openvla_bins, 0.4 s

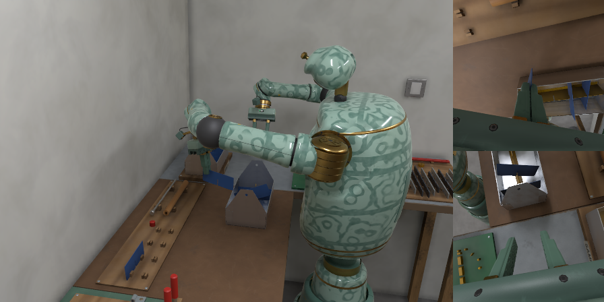R 139 -56 1771, -9 99 -11, -98 -7 18, 38. L -68 69 1503, 14 96 24, 59 -28 76, 0. Base. Camera 786, 1 -93 -37

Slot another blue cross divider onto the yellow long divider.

128 128 128 128 128 128 89 185 124 145 130 75 104 0 128 128 128
